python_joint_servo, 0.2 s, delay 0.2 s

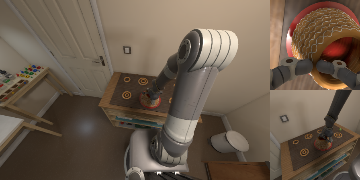R joints 8 21 8 136 -15 13 6, 485 -6 127, 21 0 -98, 98 1 21, 5, tips 0 -16 158, 30 96 176, 0 12 161, -30 95 176. Torso joints 861. Base. Camera 14 157 872, 61 0 -79, 0 -100 0
arm.servo_j([0.143, 0.371, 0.132, 2.371, -0.256, 0.221, 0.104])
arm.gripper.move(0.005)
arm.move_thumb(0.000, -0.016, 0.158)
arm.move_index(0.030, 0.096, 0.176)
arm.move_middle(0.000, 0.012, 0.161)
arm.move_ring(-0.030, 0.095, 0.176)
torso.move(0.861)
base.move(0.000, 0.000, 0.000)

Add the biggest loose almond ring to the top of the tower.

arm.servo_j([0.140, 0.373, 0.130, 2.369, -0.258, 0.227, 0.103])
arm.gripper.move(0.016)
arm.move_thumb(0.000, -0.022, 0.158)
arm.move_index(0.030, 0.094, 0.177)
arm.move_middle(0.000, 0.018, 0.161)
arm.move_ring(-0.030, 0.095, 0.175)
